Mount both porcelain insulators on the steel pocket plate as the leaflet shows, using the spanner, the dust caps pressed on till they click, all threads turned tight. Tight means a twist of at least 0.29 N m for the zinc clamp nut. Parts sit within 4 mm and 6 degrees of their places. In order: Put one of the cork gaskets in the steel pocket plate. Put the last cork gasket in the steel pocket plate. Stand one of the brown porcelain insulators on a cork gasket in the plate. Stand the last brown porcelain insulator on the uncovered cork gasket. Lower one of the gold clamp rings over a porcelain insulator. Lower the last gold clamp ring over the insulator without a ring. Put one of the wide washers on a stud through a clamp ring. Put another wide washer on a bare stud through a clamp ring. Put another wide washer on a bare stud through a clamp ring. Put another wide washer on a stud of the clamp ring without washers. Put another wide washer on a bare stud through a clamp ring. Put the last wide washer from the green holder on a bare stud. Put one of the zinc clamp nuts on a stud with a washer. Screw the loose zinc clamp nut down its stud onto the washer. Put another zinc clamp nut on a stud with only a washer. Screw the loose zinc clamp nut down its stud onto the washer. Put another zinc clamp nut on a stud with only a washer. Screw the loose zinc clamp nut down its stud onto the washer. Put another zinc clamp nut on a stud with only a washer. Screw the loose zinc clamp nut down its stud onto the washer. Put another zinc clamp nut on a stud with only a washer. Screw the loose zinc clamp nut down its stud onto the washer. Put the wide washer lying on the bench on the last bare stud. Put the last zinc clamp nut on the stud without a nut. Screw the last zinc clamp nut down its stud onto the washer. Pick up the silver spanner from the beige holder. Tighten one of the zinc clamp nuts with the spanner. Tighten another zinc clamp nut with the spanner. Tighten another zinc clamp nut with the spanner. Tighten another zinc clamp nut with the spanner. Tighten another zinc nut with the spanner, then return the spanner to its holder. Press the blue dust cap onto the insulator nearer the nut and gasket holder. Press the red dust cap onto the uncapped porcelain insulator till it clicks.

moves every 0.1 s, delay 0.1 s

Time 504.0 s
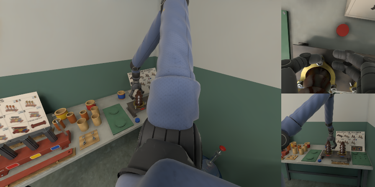C533 R491643450500600499581500559022t500476659i515521661m485520660e539473389 E432532

R478498500t500502499
R470498491t500498501
R475499487t500497501
R488499487t500497501
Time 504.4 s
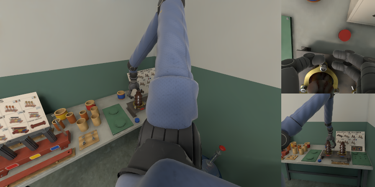C533 R481643449500600500581500559018t500480658i515521661m485520660e533474391 E432532

R503498490
R514498491
R515498488
R513499484499500500500
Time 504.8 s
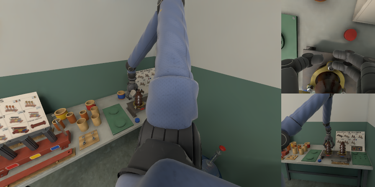C533 R484643445500600500580500560021t500478658i515521661m485523661e536472388 E432532

R516498487498500499500
R521498493497500497500
R513499501499500499500
R501499508502500502500
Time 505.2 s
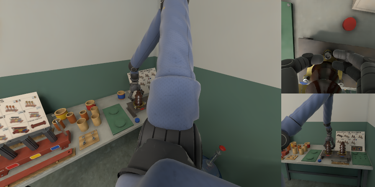C533 R490643442502600497580500560021t500477659i515521661m485521660e538471388 E432532

R498500513t500502500
R500500516
R507501515501501500500t500505499
R512501512t500508498
